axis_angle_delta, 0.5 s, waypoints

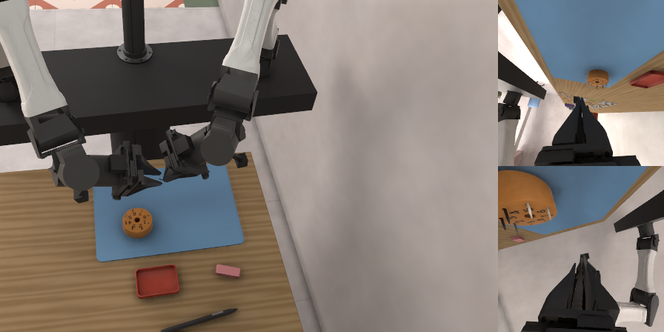R 405 -25 912, -3 96 -28, -93 7 35, 18. L 400 3 901, -6 -75 -66, 97 11 -22, 1. Camera 1024 -130 1732, -58 28 -77, 28 95 14

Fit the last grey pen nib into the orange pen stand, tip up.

right position: 0.0 0.0 0.0; rotation: 0.28 -0.36 0.89 0.8; gripper: 0.0
left position: 0.0 0.0 0.0; gripper: 0.0
